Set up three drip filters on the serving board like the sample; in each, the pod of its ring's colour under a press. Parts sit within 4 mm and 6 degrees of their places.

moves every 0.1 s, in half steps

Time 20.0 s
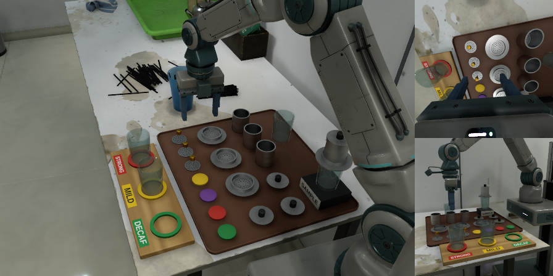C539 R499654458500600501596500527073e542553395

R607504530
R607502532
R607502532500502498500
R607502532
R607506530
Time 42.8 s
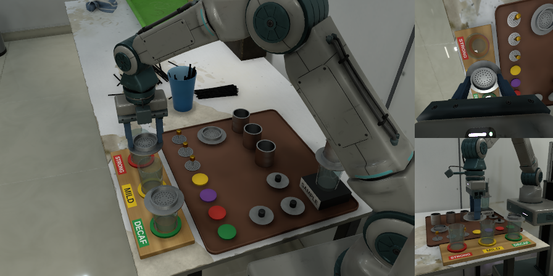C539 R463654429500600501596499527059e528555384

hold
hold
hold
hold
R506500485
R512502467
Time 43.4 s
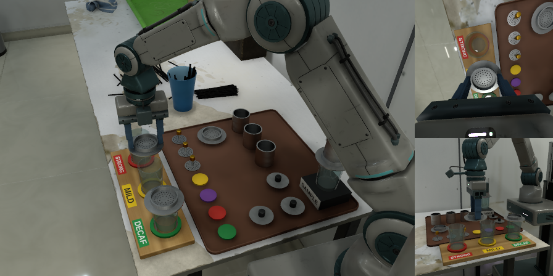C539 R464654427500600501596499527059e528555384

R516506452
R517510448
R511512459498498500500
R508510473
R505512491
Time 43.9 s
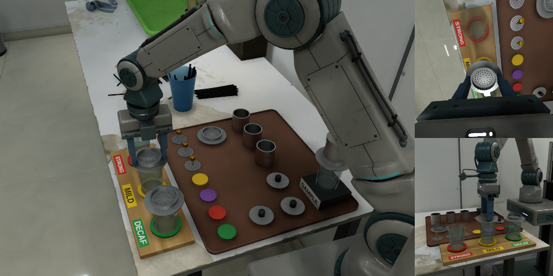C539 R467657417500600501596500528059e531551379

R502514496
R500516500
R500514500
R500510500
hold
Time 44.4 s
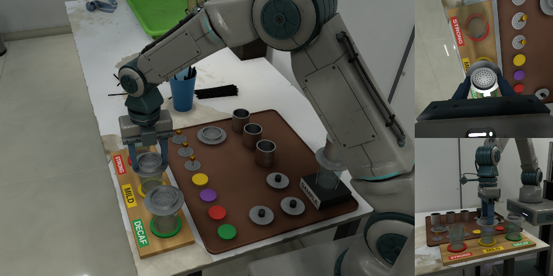C539 R467660417500600500596500528059e530552379

hold
hold
R502500500500500500510
R502500500500500500509
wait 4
R500496500
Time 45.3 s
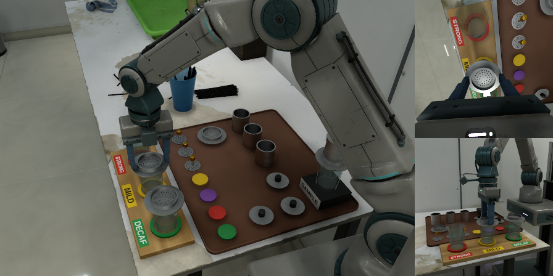C539 R467660417500600501596500528068e529552379

R500490500
R500484500
R500480500
R501470504
R507460511
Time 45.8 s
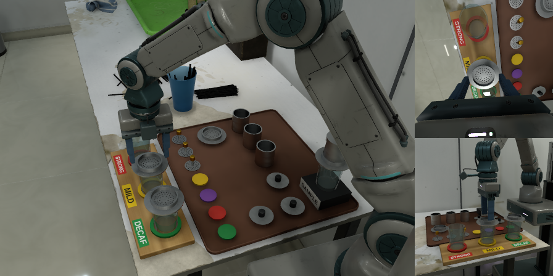C539 R467655418500600501596500528068e531551379

R515460522
R522472535500500500504
R532488550500498500500
R540504564
R549520577
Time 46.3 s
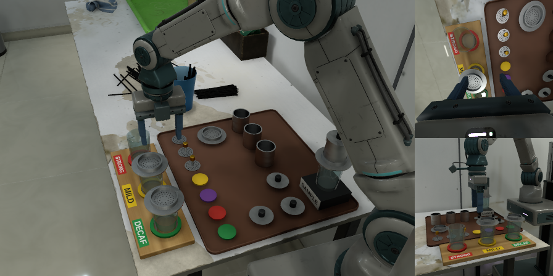C539 R475651429500600500596500529072e536549381

R554534584
R557542588500498500500
R557544588
R557542588
R555542588
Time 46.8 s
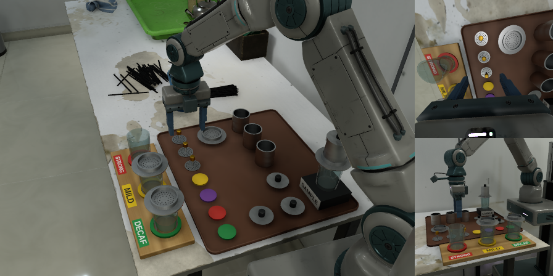C539 R488660449500600500595500530072e539555394

R557542588
R555544588502498500500
R554548584
R551550577
R537544557
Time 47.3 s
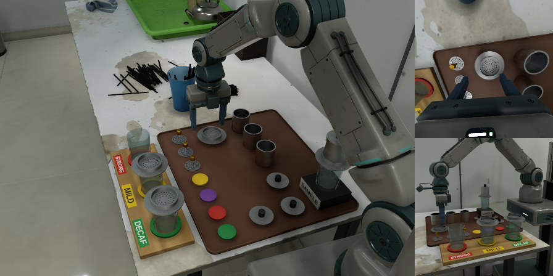C539 R503673472500600501595499531072e542565408

R524534535
R508520513
R503508504
hold
hold
hold
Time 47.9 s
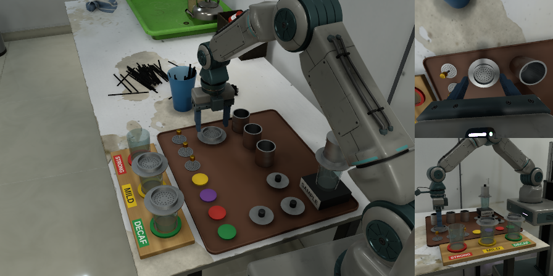C539 R505676475500600501595499531072e543569411

R500510500
R500522500
R500532500
R500530500
R500520500
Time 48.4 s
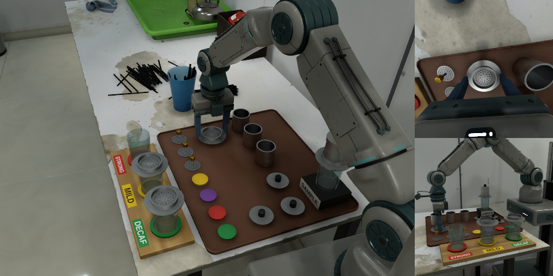C539 R505681475500600501595499531072e542572413

hold
hold
R500498500500498500485
hold
hold
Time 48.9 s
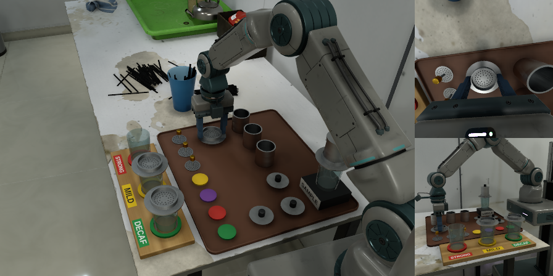C539 R505682475500600501595499532059e542572413

R500500500500500500496
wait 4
R502496500
R502490500
R500484500
R496480498
R485468494
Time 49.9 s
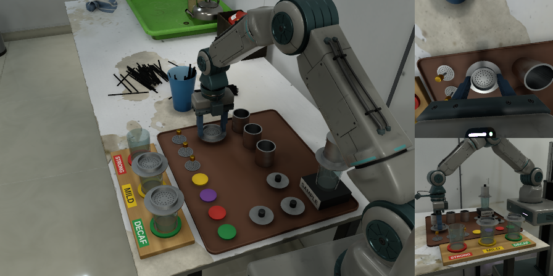C539 R505680475500600501595499532059e542571413

R467456488
R440446480
R419442471
R405440468
R404440465
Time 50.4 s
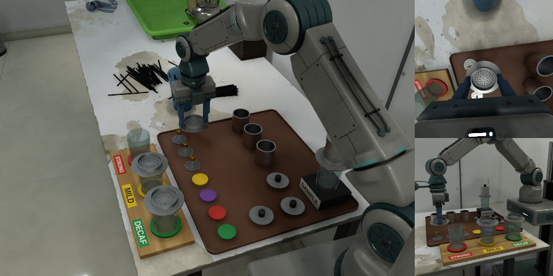C539 R489667469500600501595499532059e536568407

R404444465
R401446467
R401448467
R403452467
R413466469
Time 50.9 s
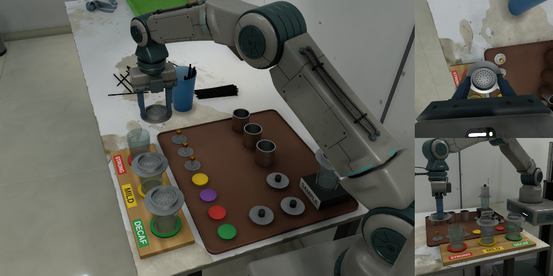C539 R464653461500600501595499532059e525572401

R427482474
R450504483
R471518490
R488516496
R496506499
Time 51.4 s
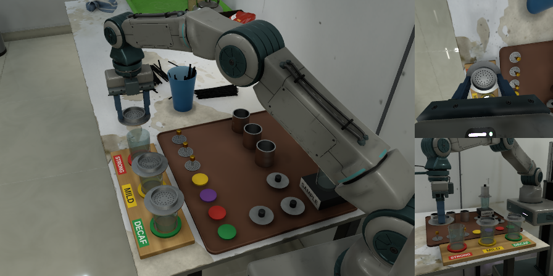C539 R452653457500600501595499532059e518580400

hold
hold
hold
R506500483
R512502467
R516504452
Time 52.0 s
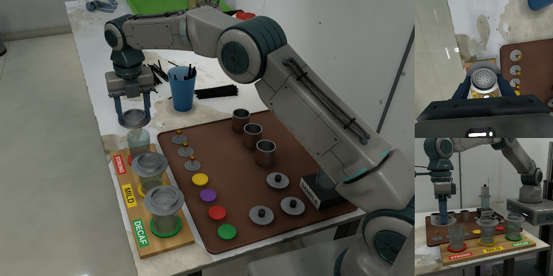C539 R453654455500600501595499532059e519576398

R519510450
R515512460
R512512473
R504514488
R501514496
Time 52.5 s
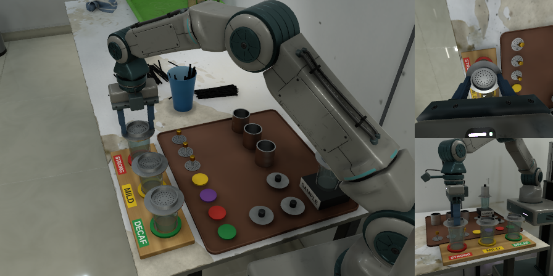C539 R456656446500600501595499532059e521569394

R500514500
R500514500
R500510500
hold
hold
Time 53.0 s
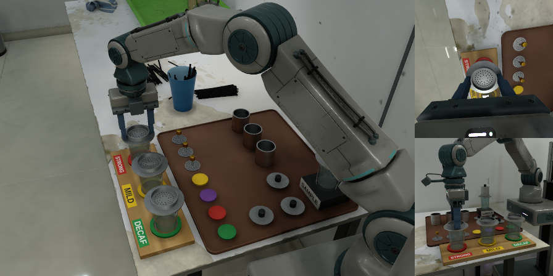C539 R456660446500600501595499532059e521570394

R502500500500502500510
R502500500500502500509
hold
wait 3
R500496500
R500490500
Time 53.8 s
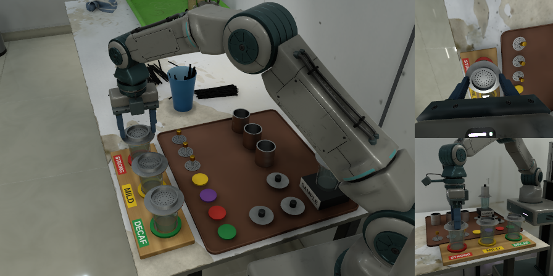C539 R456659446500600501595499531068e521570394

R500484500
R502480500
R509474505
R521468513
R541472525
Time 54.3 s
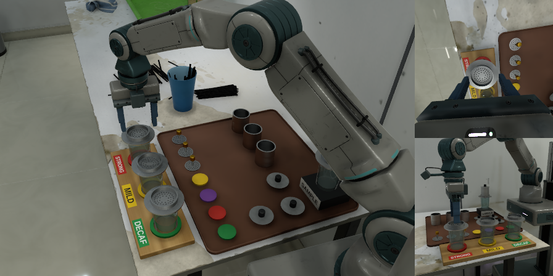C539 R458654447500600501595500531068e523567394

R562484536498500500497
R580496549
R592506554
R598514555
R598518555500502500500
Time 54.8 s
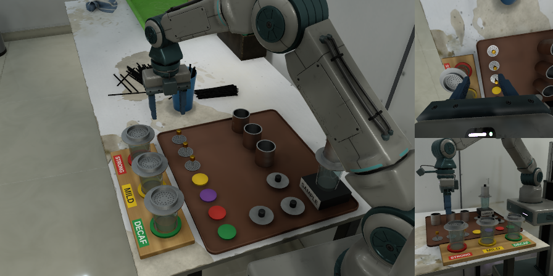C539 R478653458500600500595500531065e533562398

R596518555
R596518557
R596518557
R596520557
R596520555
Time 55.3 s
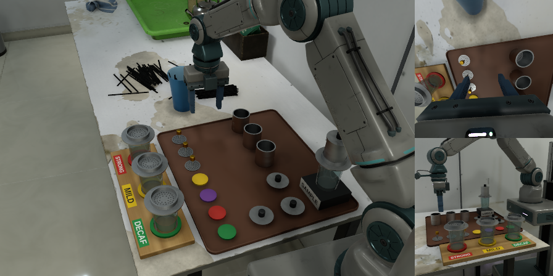C539 R502658472500600500595500530065e544561405

R596520555
R594522554500502500500
R586526551
R566530539
R541528523
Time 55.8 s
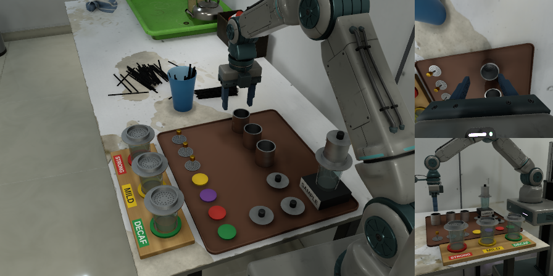C539 R523663483500600500596500529065e554564413

R519516510
hold
hold
hold
hold
R500508500
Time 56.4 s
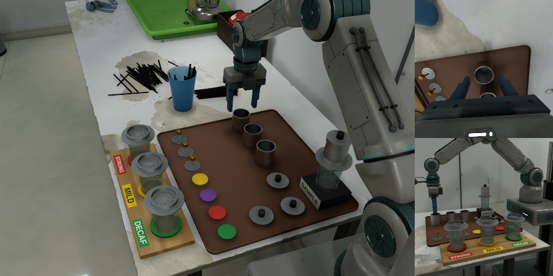C539 R527666485500600500596500529065e555565414

R500518500
R500530500
R500536500
R500536498
R500530500
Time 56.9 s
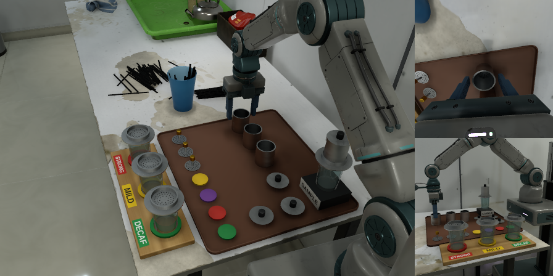C539 R527674485500600500596500529065e554568416

R500516500
hold
hold
R500498500502500500484
hold
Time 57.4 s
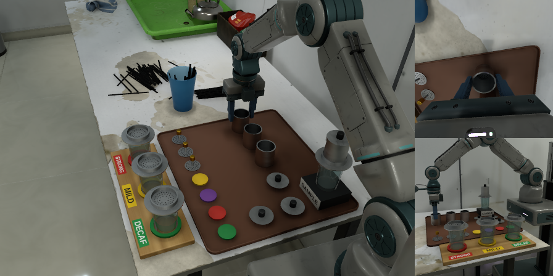C539 R527675485500600501596500529051e554569416

hold
R500500500500500500496
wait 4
R500496500
R500490500
R500484500
R498480500
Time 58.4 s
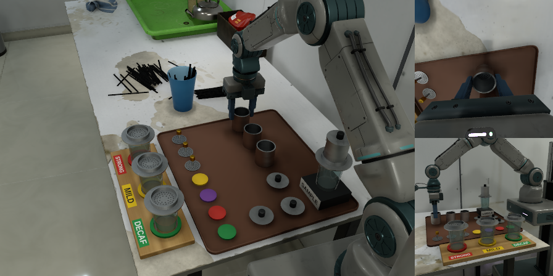C539 R527673485500600501596500529051e554568416

R485470492
R466460482
R438452466
R419450457
R406450450
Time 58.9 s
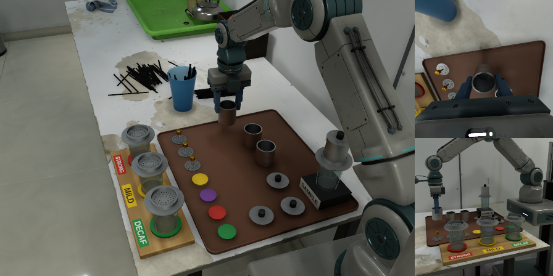C539 R513663479500600501596499529051e549563410

R404452449
R402454447
R404456449
R402456449
R404456449
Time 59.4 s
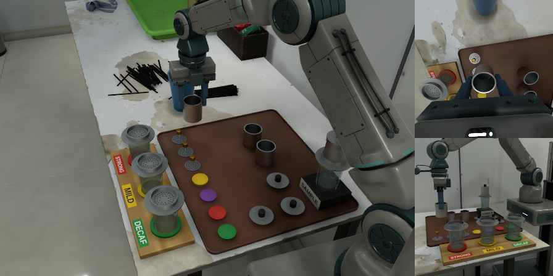C539 R491652467500600501596500529051e539561401

R404456447
R404456447
R402460449
R404464449
R415478455498500500500
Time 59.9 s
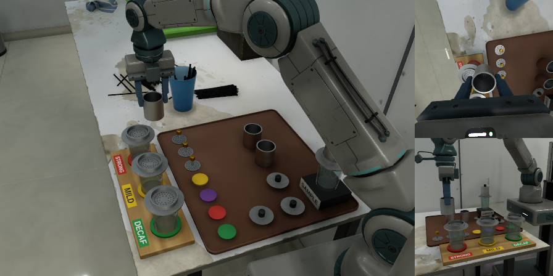C539 R466642454500600501596500529051e528563395

R430492463
R453510476
R474520487
R491518495
hold
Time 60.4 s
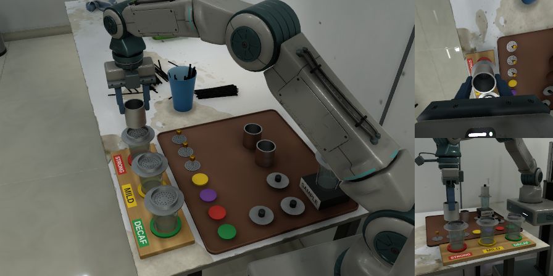C539 R455644449500600500596500529051e522568394

hold
R500498500
hold
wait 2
R503502490
R506508483
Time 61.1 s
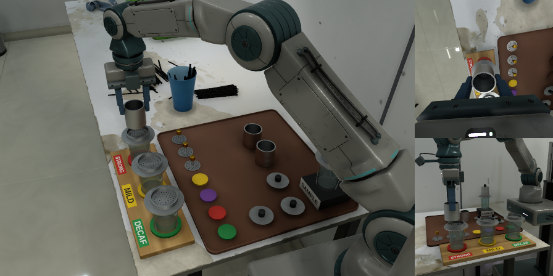C539 R455644448500600500596500529051e522568394

R507510481
R505514489
R503514494
R502514498
R500514500
